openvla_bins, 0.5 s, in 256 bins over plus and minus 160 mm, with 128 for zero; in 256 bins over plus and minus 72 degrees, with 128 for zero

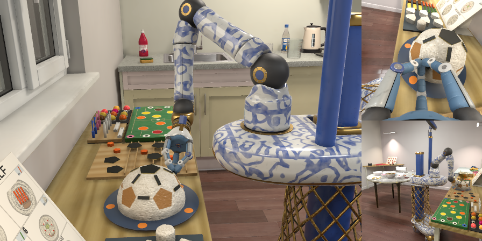R -18 140 1047, -11 71 -70, -92 19 35, 1, tips 0 -8 146, 7 4 147, -9 4 146. Base. Camera 536, -2 -95 -31

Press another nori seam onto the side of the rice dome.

128 126 129 132 129 125 1 128 128 128 128 128 128 128 128 128 128 128 128
